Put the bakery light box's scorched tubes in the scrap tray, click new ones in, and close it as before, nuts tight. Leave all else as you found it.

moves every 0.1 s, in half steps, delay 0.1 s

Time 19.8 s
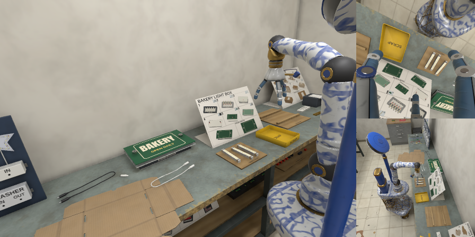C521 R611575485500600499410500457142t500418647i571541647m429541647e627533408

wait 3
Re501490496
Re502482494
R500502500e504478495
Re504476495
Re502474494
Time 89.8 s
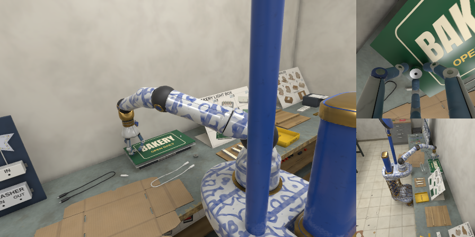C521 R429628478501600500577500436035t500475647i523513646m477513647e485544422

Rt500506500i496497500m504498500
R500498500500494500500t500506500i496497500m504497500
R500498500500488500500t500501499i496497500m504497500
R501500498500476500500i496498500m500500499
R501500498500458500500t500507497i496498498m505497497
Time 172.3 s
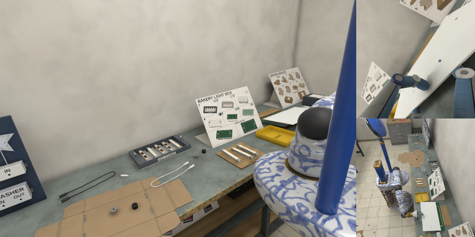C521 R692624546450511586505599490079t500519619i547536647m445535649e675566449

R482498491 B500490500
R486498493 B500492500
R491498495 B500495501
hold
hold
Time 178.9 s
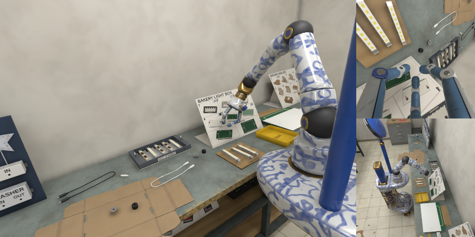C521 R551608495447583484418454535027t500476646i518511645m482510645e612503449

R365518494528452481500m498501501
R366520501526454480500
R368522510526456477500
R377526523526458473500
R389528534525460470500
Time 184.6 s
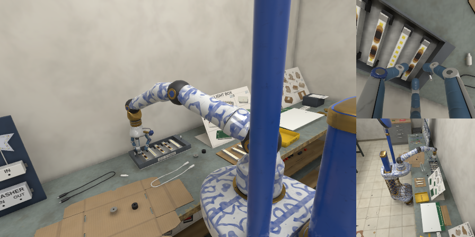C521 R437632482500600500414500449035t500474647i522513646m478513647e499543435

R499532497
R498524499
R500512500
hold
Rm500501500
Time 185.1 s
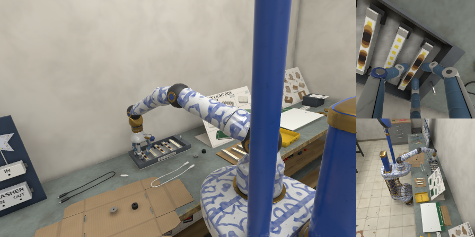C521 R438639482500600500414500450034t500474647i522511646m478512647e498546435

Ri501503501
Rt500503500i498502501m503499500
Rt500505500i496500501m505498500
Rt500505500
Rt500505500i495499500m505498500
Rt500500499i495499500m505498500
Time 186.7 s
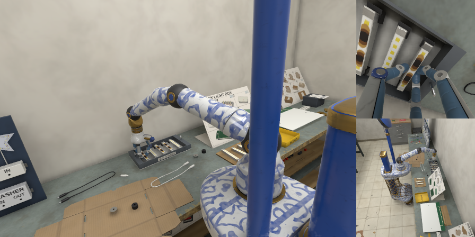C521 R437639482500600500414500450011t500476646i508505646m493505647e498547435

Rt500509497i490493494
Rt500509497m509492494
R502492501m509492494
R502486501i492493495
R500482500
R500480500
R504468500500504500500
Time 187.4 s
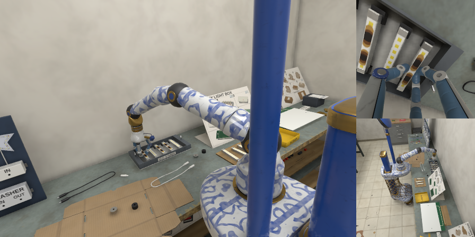C521 R438638482500600500414500450009t500477646i507504646m494504646e498545435

R515454501500510500500
R539444503500520500500
R567444506498528499500
R597448505498532499500
R617456505498534499500i493493495m508492494
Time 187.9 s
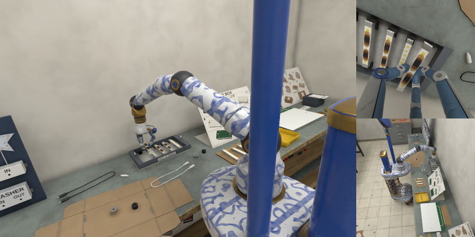C521 R446625483500600500407500462009t500477647i506504646m494504646e504532434

R630466502498532499500
R634476503498532499500
R637484506498532499500
R639488507499532497500
R639492507499530497500t500510496i494493496
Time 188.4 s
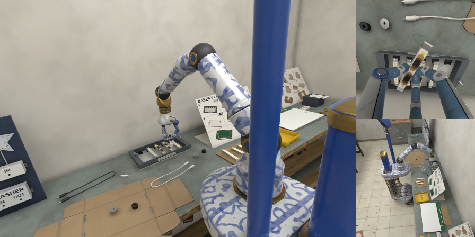C521 R480617484499600500400499492009t500477647i507504646m494504646e524511429

R638496509498530499500
R637500511498530499500
R638502513498530499500m507492495
R635504514499528497500
R637506515499528497500
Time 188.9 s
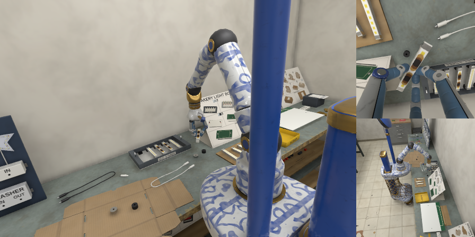C521 R518616487499600500402499521009t500477647i507504646m494504646e540503426

R636508517498528499500
R635508519500526500500
R633510522501526498500
R634514525501526498500
R632516528501526498500i495493496m506492495
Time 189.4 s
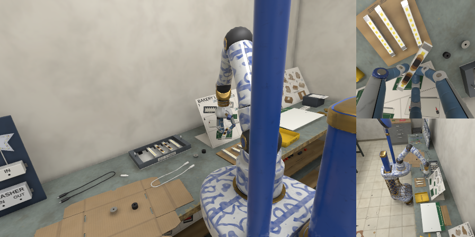C521 R555618492499600500411500546009t500477647i507504646m494504646e554503429

R631516530501526498500
R632516533501524498500
R630518536500524500500e549546539
R628520540500524500500
R624522543501522498500
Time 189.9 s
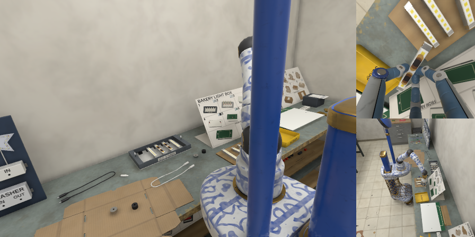C521 R591623501499600499425500566009t500476647i507504646m494504646e568513438

R621524545501522498500
R613522548503522499500
R598520545503522499500
R578518536502520496500
R543510522502512496500
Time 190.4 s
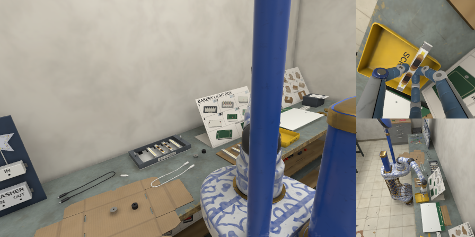C521 R623629513499600499440500580009t500476647i507504646m494504646e585534449

R511502508503504499500
R499500502t500511495i496493497m505491495
hold
hold
hold
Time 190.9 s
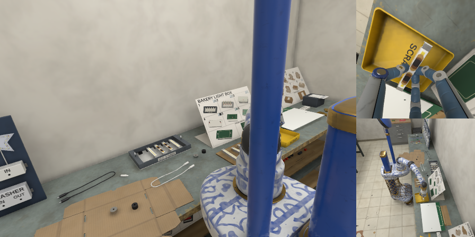C521 R629631515500600500444500583009t500476647i507503646m494503646e588540450

hold
R494506511500498496500
R487514520500496491500
R489522517
R496528507500498496500
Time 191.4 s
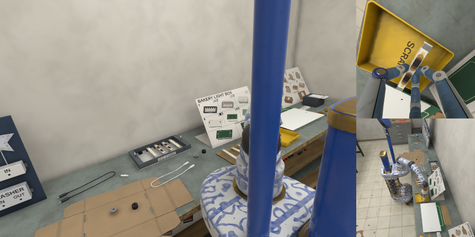C521 R627633518504600500443502582009t500476646i507503646m494503646e586542452

R500534500
R500532500
R500526500
R500520500
R500510500
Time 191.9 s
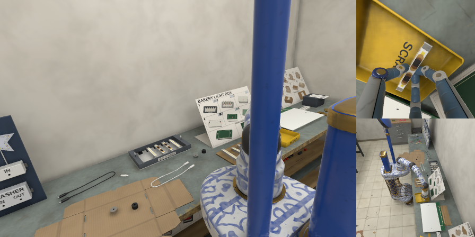C521 R627641519505600500443503582009t500476646i507503646m494503646e586546453

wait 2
R500502500t500506498i498497498m503496498
Rt500499500i499500500m500499500
Ri501500500m499500500
Rt500499500i502501500m498501500
Rt500498500i502501500
R500496500t500498500i503501500m497501500
R498476499500502500500t500492500i512506500m489506500
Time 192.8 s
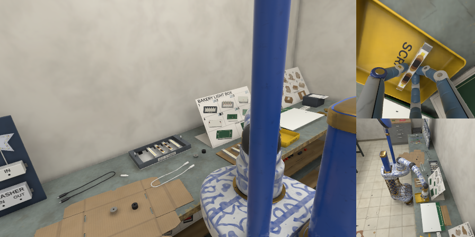C521 R627642519505600500443503582014t500474647i508505646m492505647e586547454

R495452497500506500500t500494500i513508500m486508500
R480436494502518501500t500498500
R463430489501528503500t500502500m494504500
R438428481501532503500t500504500
R413428472502534501500t500504500
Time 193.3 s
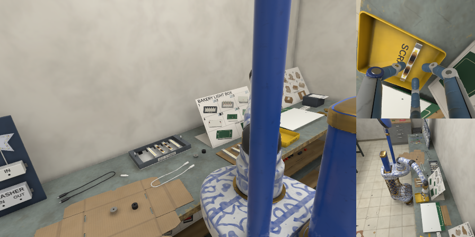C521 R622629517504600500453502588038t500468647i521512646m478512647e582537451

R394438465499534502500t500504500
R382452463499534502500t500503500i501500500
R375468462499534502500
R371478462499534502500
R372486464499534502500
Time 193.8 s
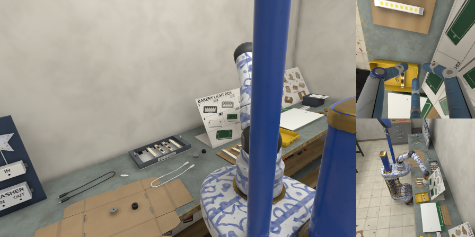C521 R594614508504600501484500599035t500474647i522513646m478513647e562514441

R368492467498534504500e427470466
R367498469498534504500
R368502472501534503500
R369506474501532503500
R369510479499532502500
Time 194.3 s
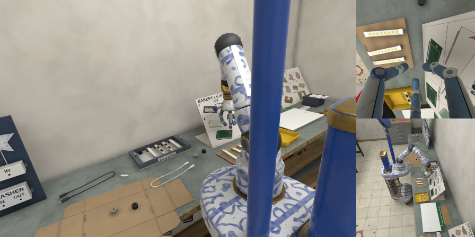C521 R558612499503600500516499599036t500474647i522513646m478513647e543506431

R368514481499532502500
R369516483499532502500
R368516485501532503500
R368518489501532503500
R369520495501532503500
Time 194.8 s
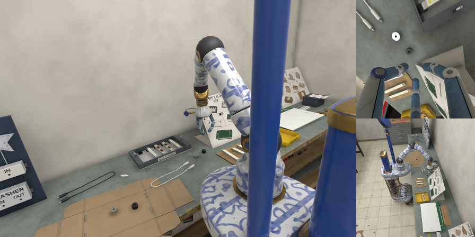C521 R522616494502600500546499589036t500474647i522513646m478513647e526508426

R369522499501532503500
R368522501501532503500
R369524504501532503500
R376524508501532503500
R383524511501530503500
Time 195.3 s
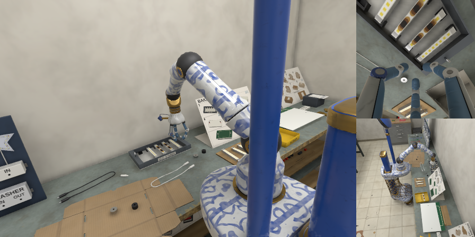C521 R486622494502600499571499571036t500474647i522513646m478513647e508520426

R399522512503530504500
R418518514503528504500
R452510509501518503500
hold
hold
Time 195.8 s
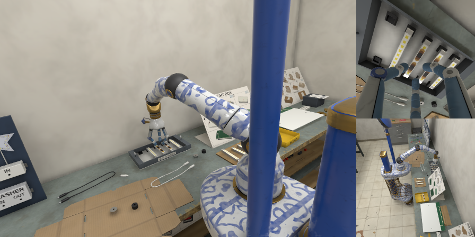C521 R461628496501600499586499551036t500474647i522513646m478513647e497536429

hold
hold
R500500500
hold
R501510503
R503526508502500501500
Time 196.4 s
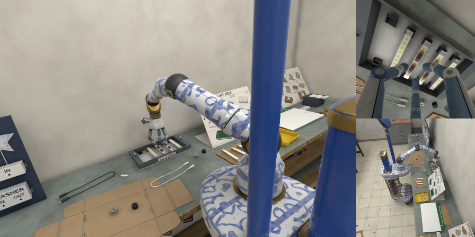C521 R461628496500600500586500551036t500474647i522513646m478513647e497536429

R503538508
R503540504
R501536503
R502528501
R502518501
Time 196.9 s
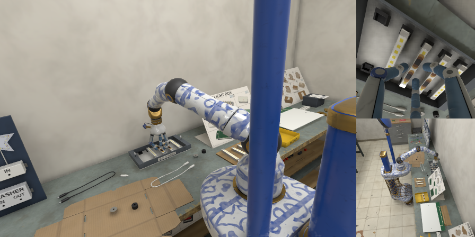C521 R462637497500600500586500551036t500474647i522513646m478513647e497541431

hold
hold
hold
Rt500505500i496498500m504498500
R500500500
Rt500505500m504498500
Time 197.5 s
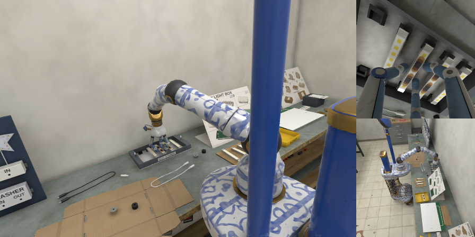C521 R462639497500600500586500551034t500475647i522512646m478513647e496542432

Rt500505500i496498500m504497500
Rt500500499i496498500m504497500
Rt500499499i496498500m504497500
Ri496498500m505497500
Ri496498500m505497500
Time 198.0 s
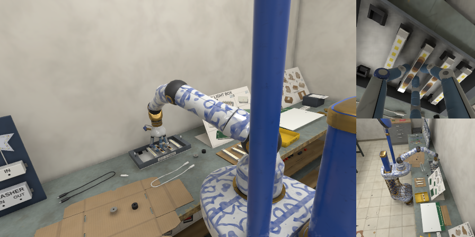C521 R462639497500600500586500551023t500478646i516509646m484509647e496542432

Ri496498500m505497499
Ri496497500m506496499
Rt500500501i500499500
Rm505496499
Rm506496499
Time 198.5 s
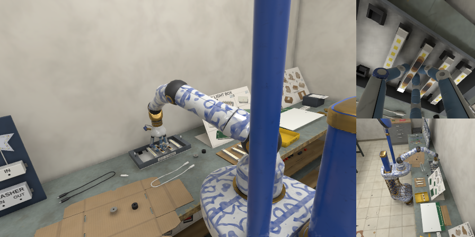C521 R462639498500600500586500551017t500477647i512507647m490507648e496542432

Rm506495499
Rt500504498i497498498m504496497
Rt500507497i493495496m507494494
Rt500510496i489493494m511492492
Rt500510496m511491492
R498496499i493494496m509491494
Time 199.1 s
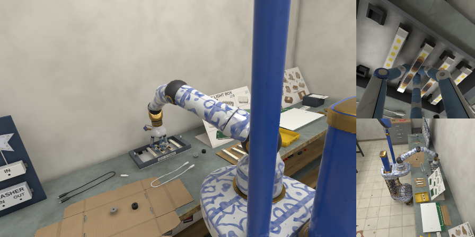C521 R462640498500600500586500551011t500479646i509507645m494507646e496542432

R498490499m508491494
R500484500
R500478500i494493496m507490494
R503476499
R506464501499496502500
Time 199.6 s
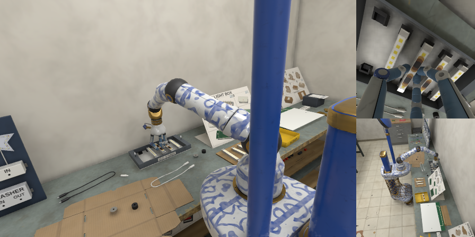C521 R462636497500600501586500551010t500479647i508506645m495506646e497541431

R522454500499488502500e510466489
R546448499500478500500e518452487
R571448494501472498500m506491495
R597450492499470497500
R614458490498468499500
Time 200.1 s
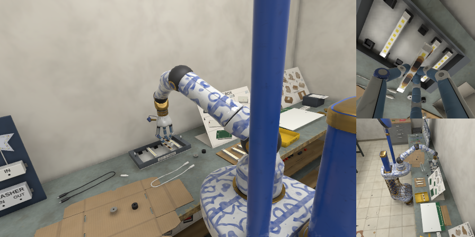C521 R474623497499600501576500565010t500478647i508506645m495506646e502529428

R623470485498466499500
R629482486499468497500
R632490490499468497500t500511496i495494497m505490496
R632498494499468497500
R632502497498468499500t500510496i493495496m509493494
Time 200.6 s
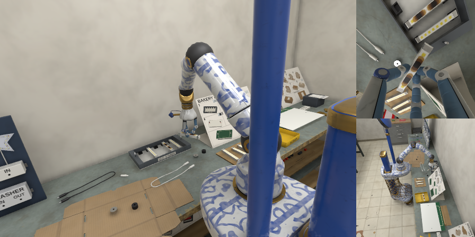C521 R508617494499600501552500585010t500478647i508506645m495505646e519511426

R633506500498468499500
R631510503499468497500
R631510505499468497500
R631512508501468498500
R629512511500468500500
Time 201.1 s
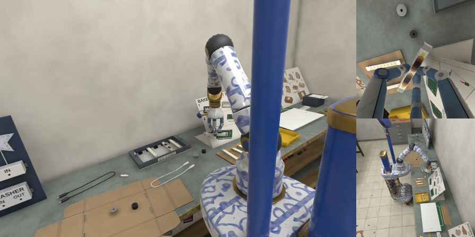C521 R544620495499600500524500597010t500478647i508505645m495506646e537507430

R630514514499468497500
R628516518499466497500
R628516518501468498500
R628514519500468500500
R628514522501468498500i493495495m507492494
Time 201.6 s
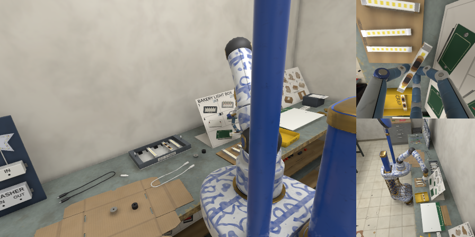C521 R580624499499600499493501600010t500478647i508505645m495506646e555511438

R627516524501468498500
R627516526501468498500
R624516526501468498500
R617514527501468498500
R606512526503468499500
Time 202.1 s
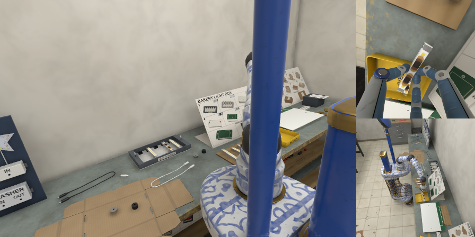C521 R614629506499600499463501593009t500478647i508505645m495505646e577523445

R594512522503468499500
R569510516501474498500
R531504510
hold
hold
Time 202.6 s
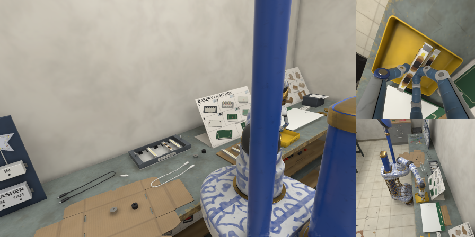C521 R633631510499600499444501583009t500478647i508505645m495505646e591538448

hold
hold
R496516503496502491500
R494532503492502485500
R494538503494500490500
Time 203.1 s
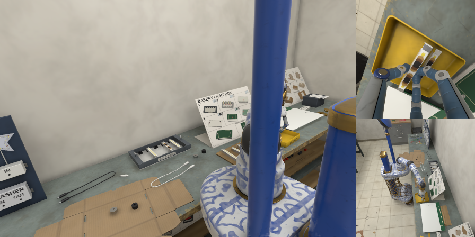C521 R632633510504600497445505583009t500478647i508505645m495505646e590538449

R497536501497500496500
R501532498
R500524500
R500512500
Ri494495497m506491495
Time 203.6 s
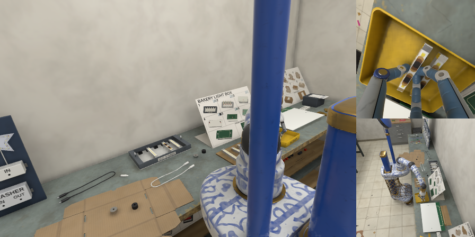C521 R632642511507600495445508583009t500478647i508505644m495505646e588543452

hold
hold
Rt500506498i497498498m503496497
Rt500501500i500500499m501500500
Rt500499500i501500500m499500500
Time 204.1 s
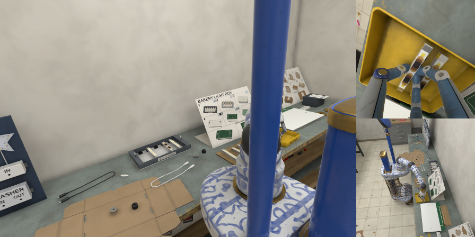C521 R632642511507600495445508583010t500478647i508505645m495505646e588543452

Rt500499500i502501500m499501500
Rt500498499i502501500m498501499
R500498500t500498499i503502500m497501499
R498478499500502500500t500492499i512507501m488505500
R492456498500504500500t500495500i513507502m486506501
R478442495500512500500t500499500m488505501
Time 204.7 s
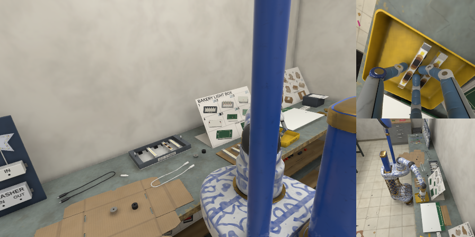C521 R632640511507600495446508584021t500472647i513508645m490508645e588542451

R461434493502518501500t500503500i504502501
R436432489502522501500t500504500e446432483
R415430485502526501500t500503500
R397438485502526501500
R387448484502526501500
